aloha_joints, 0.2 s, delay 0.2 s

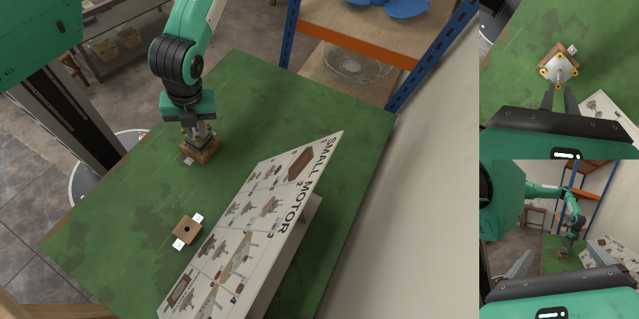R joints -26 49 44 133 -37 75 -82, 324 -309 329, 14 99 -7, 90 -10 42, 110. L joints 104 25 -117 110 -85 66 -153, 511 72 120, 1 1 -100, 81 58 1, 20. Torso joints 637. Base. Camera 795 -177 617, -27 42 -87, 84 54 0
[1.816, 0.435, -2.045, 1.918, -1.488, 1.159, -2.674, 0.19, -0.457, 0.849, 0.767, 2.314, -0.644, 1.313, -1.426, 1.00, 0.637, 0.000, 0.000, 0.000]

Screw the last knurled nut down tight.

[1.920, 0.493, -1.981, 1.992, -1.387, 1.243, -2.683, 0.19, -0.456, 0.850, 0.768, 2.316, -0.643, 1.312, -1.425, 1.00, 0.636, 0.000, 0.000, 0.000]
